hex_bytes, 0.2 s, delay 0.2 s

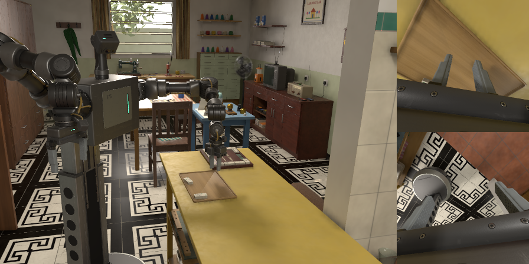R -388 389 997, 0 100 0, -41 0 -91, 110. L 97 660 1651, 0 100 0, 67 0 -74, 38. Base. Camera 734, 0 28 96, 100 -2 0

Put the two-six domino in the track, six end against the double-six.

8008008008008008000005BC9BC81281280C9BBA6A800800800
